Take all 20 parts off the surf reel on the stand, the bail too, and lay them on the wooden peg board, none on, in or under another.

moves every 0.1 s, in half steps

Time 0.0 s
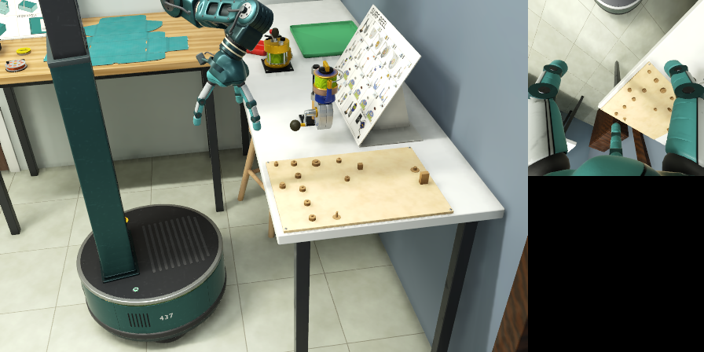C535 R475669557500600500595500532148t500416653i573542653m427542653e445613609

hold
B500500498
B500500493
B500500485
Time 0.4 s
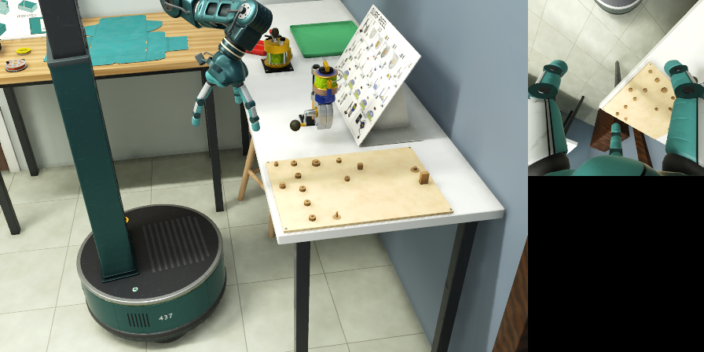C535 R474669556500600500595500531148t500416653i573542653m427542653e444613609

B500500477
R499500498 B500500470
B500500463
B500500457
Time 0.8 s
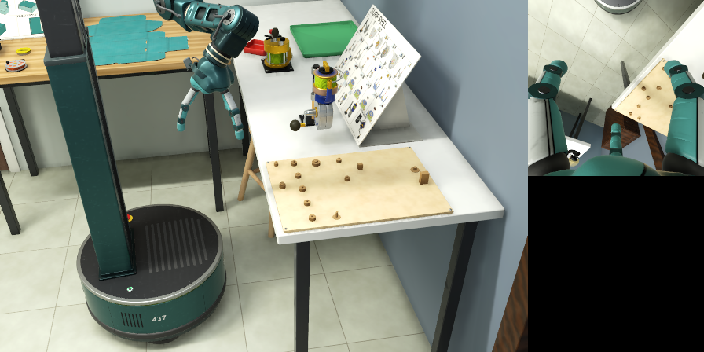C535 R465669548500600500598500521148t500416653i573542653m427542653e441613604

B500500450
B500500445
R497500499 B500500439
B500500435
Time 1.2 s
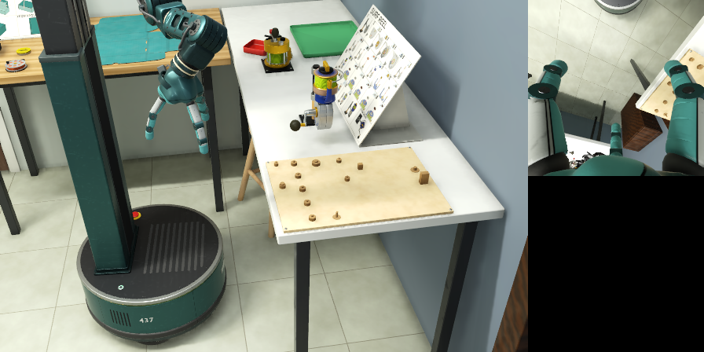C535 R450669537500600500600500507148t500416653i573542653m427542653e434613595

B500500430
B500500426
B500500423
B500500420
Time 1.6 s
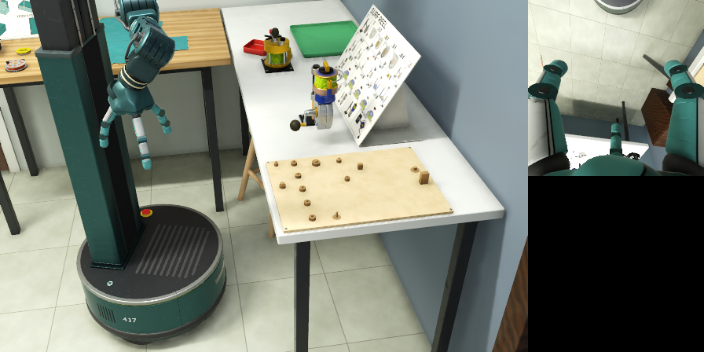C535 R421669524500600500598500482148t500416653i573542653m427542653e422613585

B500500418
B500500417
B500500416
B500500415
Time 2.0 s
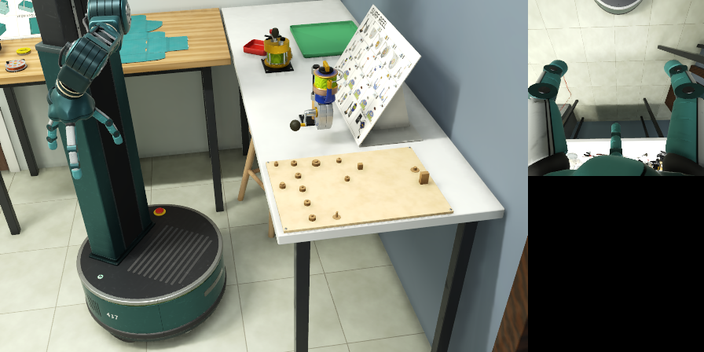C535 R390669519500600500591500458148t500416653i573542653m427542653e406613578

B500500415
B500500416
B500500419
B500500421
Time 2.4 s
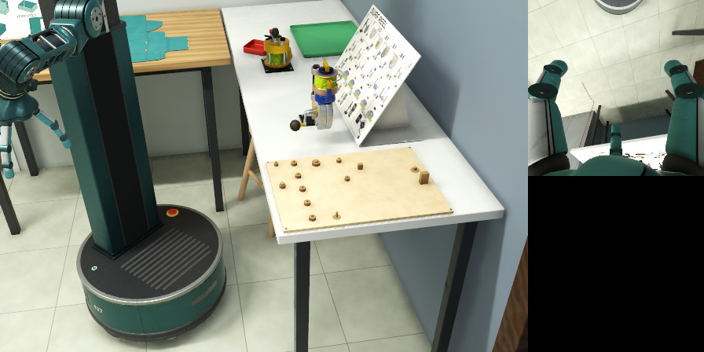C535 R363669520500600500579500439148t500416653i573542653m427542653e389613575

B500500425
B500500429
B500500433
B500500437
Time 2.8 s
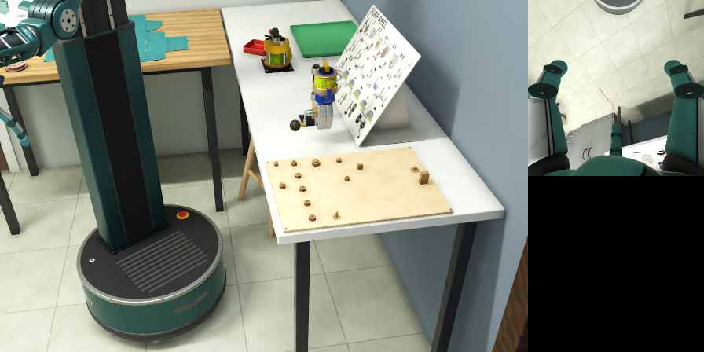C535 R336669528500600500564500423148t500416653i573542653m427542653e374613575

B500500443
B500500449
B500500455
R502500499 B500500461
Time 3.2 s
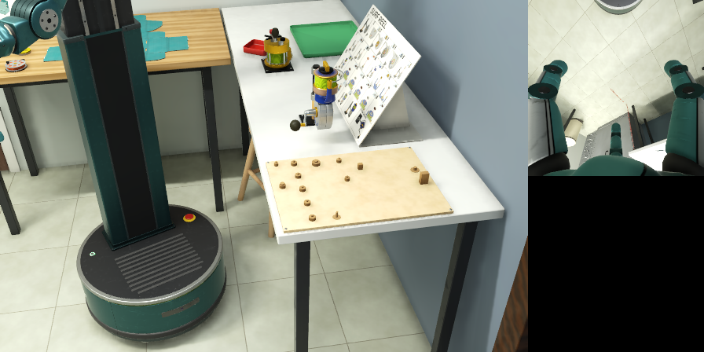C535 R319669537500600500551500414148t500416653i573542653m427542653e363613578

B500500468
B500500475
R502498499 B500500482
B500500489
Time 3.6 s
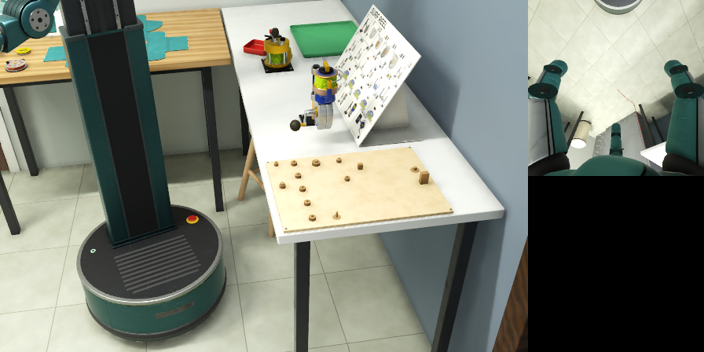C535 R311669543500600500544500410148t500416653i573542653m427542653e358613579

B501500496
R502500499 B506500500
B515500501
B525500501
